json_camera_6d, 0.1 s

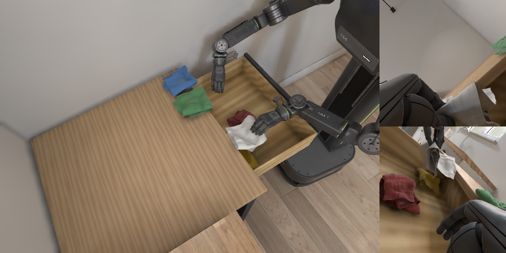R 155 -188 1284, 6 68 73, -11 73 -67, 29, tips 13 19 105, 18 60 106, 3 60 105, -10 61 102, -23 62 92. L 268 11 1089, -58 65 49, 67 4 74, 0, tips 13 -31 106, 17 -43 106, 4 -42 107, -11 -39 102, -23 -40 92. Base. Camera 1802, -9 -48 -87
{"right": {"position": [0.155, -0.188, 1.284], "rotation": [0.992, 0.042, -0.123, -0.114, 0.731, -0.673], "gripper": 0.029, "thumb": [0.013, 0.019, 0.105], "index": [0.018, 0.060, 0.106], "middle": [0.003, 0.060, 0.105], "ring": [-0.010, 0.061, 0.102], "little": [-0.023, 0.062, 0.092]}, "left": {"position": [0.268, 0.011, 1.089], "rotation": [-0.457, -0.760, 0.463, 0.673, 0.045, 0.738], "gripper": 0.000, "thumb": [0.013, -0.031, 0.106], "index": [0.017, -0.043, 0.106], "middle": [0.004, -0.042, 0.107], "ring": [-0.011, -0.039, 0.102], "little": [-0.023, -0.040, 0.092]}, "base": [0.000, 0.000, 0.000]}

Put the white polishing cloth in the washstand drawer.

{"right": {"position": [0.155, -0.188, 1.284], "rotation": [0.992, 0.042, -0.122, -0.114, 0.731, -0.672], "gripper": 0.029, "thumb": [0.013, 0.019, 0.105], "index": [0.018, 0.060, 0.106], "middle": [0.003, 0.060, 0.105], "ring": [-0.010, 0.061, 0.102], "little": [-0.023, 0.062, 0.092]}, "left": {"position": [0.285, 0.037, 1.088], "rotation": [-0.473, -0.751, 0.461, 0.720, -0.028, 0.693], "gripper": 0.000, "thumb": [0.015, -0.058, 0.095], "index": [0.016, -0.029, 0.100], "middle": [0.004, -0.034, 0.102], "ring": [-0.011, -0.039, 0.102], "little": [-0.023, -0.040, 0.092]}, "base": [0.000, 0.000, 0.000]}
